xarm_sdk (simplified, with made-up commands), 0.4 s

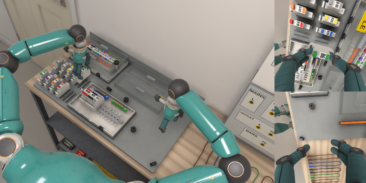R 431 -253 188, 1 0 -100, 96 -28 1, 55, tips 0 -37 146, 12 36 147, -12 36 147. L 582 215 142, 0 0 -100, 100 -5 0, 44, tips 0 29 146, 12 -26 147, -12 -38 147. Base. Camera -137 -274 1126, 57 17 -80, 35 -93 6
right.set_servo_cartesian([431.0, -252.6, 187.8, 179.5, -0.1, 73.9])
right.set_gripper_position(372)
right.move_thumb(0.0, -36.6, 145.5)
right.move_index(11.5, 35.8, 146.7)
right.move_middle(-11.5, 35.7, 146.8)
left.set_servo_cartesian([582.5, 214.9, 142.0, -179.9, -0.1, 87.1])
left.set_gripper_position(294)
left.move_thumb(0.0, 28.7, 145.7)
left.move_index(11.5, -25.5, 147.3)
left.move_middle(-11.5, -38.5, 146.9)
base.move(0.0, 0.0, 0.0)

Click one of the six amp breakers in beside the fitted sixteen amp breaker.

right.set_servo_cartesian([430.9, -252.8, 187.7, 179.5, -0.1, 73.9])
right.set_gripper_position(376)
right.move_thumb(0.0, -36.0, 145.1)
right.move_index(11.5, 36.1, 146.7)
right.move_middle(-11.5, 36.0, 146.8)
left.set_servo_cartesian([534.8, 146.2, 185.7, -179.9, -0.2, 87.5])
left.set_gripper_position(195)
left.move_thumb(0.0, 15.0, 141.8)
left.move_index(11.5, -4.9, 140.4)
left.move_middle(-11.5, -38.1, 146.9)
base.move(-0.1, 0.0, 0.0)
